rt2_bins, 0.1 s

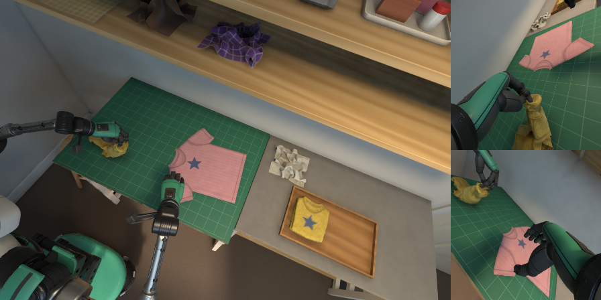R 530 -416 180, 26 13 -96, 87 40 29, 70, tips 15 4 124, 21 89 125, 4 89 125, -12 90 122, -27 89 109. L 626 -117 146, 7 -9 -99, -70 70 -11, 0, tips 9 -56 118, 21 -43 121, 5 -64 129, -12 -50 122, -28 -51 109. Base. Camera 325 -625 1007, 48 9 -87, 39 -91 12

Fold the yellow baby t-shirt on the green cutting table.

0 128 126 128 128 128 129 69 128 128 128 128 128 128 128 128 128 128 128 128 128 128 128 126 120 120 130 130 128 255 128 128 128 128 128 128 128 128 128 128 128 128 128 128 128 128 128 128
